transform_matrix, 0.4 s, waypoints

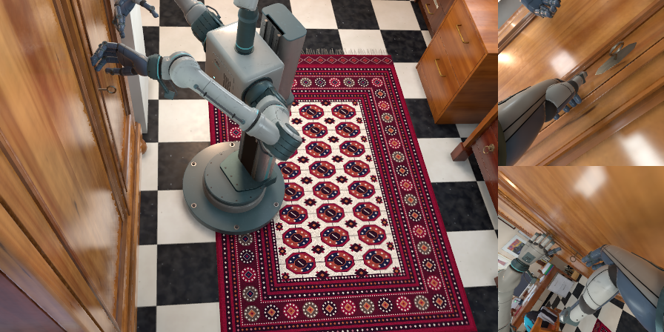R 368 -128 1207, -3 99 -17, 99 1 -15, 93, tips 15 -10 122, 21 103 119, 4 105 123, -13 105 119, -28 101 98. L 569 74 1279, 100 -1 -6, 1 100 3, 0, tips 64 -96 80, 23 -75 108, 4 -82 115, -13 -78 110, -31 -66 94. Camera 768 928 2255, -35 -38 -86, -84 53 10
right matrix: 0.149 0.988 -0.031 0.368 0.168 0.005 0.986 -0.128 0.974 -0.152 -0.166 1.207; gripper: 0.093; thumb: 0.015 -0.010 0.122; index: 0.021 0.103 0.119; middle: 0.004 0.105 0.123; ring: -0.013 0.105 0.119; little: -0.028 0.101 0.098
left matrix: -0.055 0.007 0.998 0.569 0.034 0.999 -0.005 0.074 -0.998 0.033 -0.056 1.279; gripper: 0.000; thumb: 0.064 -0.096 0.080; index: 0.023 -0.075 0.108; middle: 0.004 -0.082 0.115; ring: -0.013 -0.078 0.110; little: -0.031 -0.066 0.094

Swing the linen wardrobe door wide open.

right matrix: 0.150 0.988 -0.030 0.367 0.169 0.005 0.986 -0.128 0.974 -0.153 -0.166 1.207
left matrix: -0.068 -0.014 0.998 0.553 0.008 1.000 0.015 0.101 -0.998 0.009 -0.068 1.278; index: 0.023 -0.075 0.107; middle: 0.004 -0.067 0.111; ring: -0.012 -0.059 0.104; little: -0.031 -0.065 0.094
